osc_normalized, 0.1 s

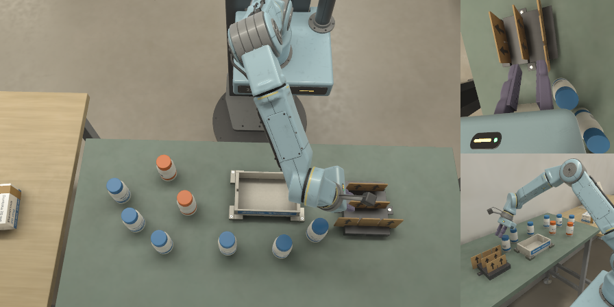R 629 195 153, 0 65 -76, 100 1 0, 22. Camera 941 -65 1194, -39 -3 -92, -4 100 -2

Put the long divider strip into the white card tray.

[0.030, 0.087, -0.065, -0.011, 0.001, 0.001, 0.39]
